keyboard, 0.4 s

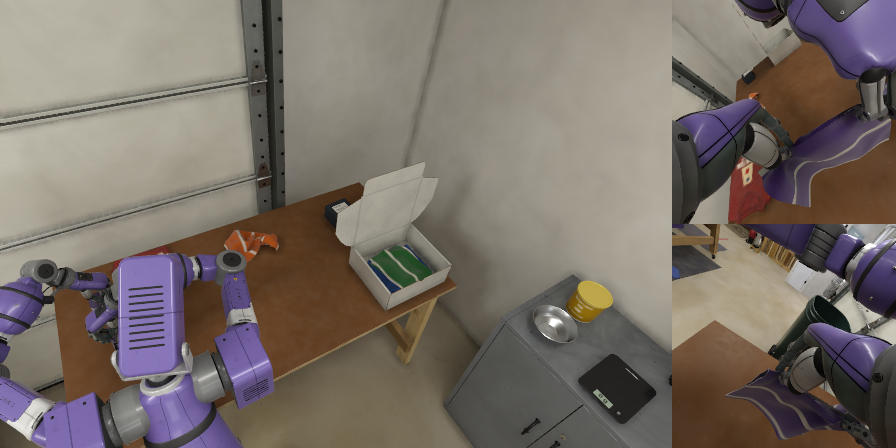R -594 1136 614, 1 100 0, -86 1 -51, 0, tips 12 46 121, 21 56 124, 3 57 124, -13 53 122. L -664 1136 740, 0 100 0, -86 0 -51, 0, tips 16 -45 122, 23 -57 125, 2 -54 124, -13 -50 122. Base. Camera 1390, 5 70 71, 100 -8 0

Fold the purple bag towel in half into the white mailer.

B -10 -43 0.0
